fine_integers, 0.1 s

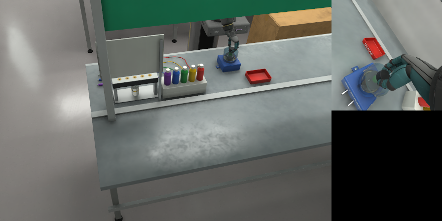R 456 -47 129, 0 -1 -100, 95 33 0, 23, tips 13 21 104, 20 57 106, 4 57 106. Base. Camera 1865 -761 1249, -66 16 -74, 19 98 3
45566,-4682,12903,18201,25533,-139,2326,1333,2120,10429,2031,5714,10610,438,5698,10576,0,0,0

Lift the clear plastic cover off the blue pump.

45667,-4640,12958,11369,29262,49,838,1380,4514,9565,1762,4139,10025,445,4411,9986,2,7,-1
